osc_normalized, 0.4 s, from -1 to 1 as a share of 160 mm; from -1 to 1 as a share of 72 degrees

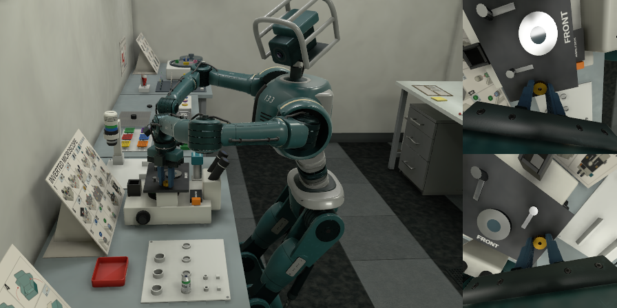R 454 -91 160, 1 1 -100, 73 -68 0, 25. L 453 79 160, -1 -1 -100, -88 47 0, 24. Base. Camera 367 1456 847, -8 -92 -39, -100 8 3

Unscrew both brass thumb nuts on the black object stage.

[-0.001, 0.002, 0.001, -0.009, -0.002, 0.637, 0.71, 0.002, -0.004, 0.001, 0.006, 0.000, 0.639, 0.72, 0.000, 0.000, 0.000]
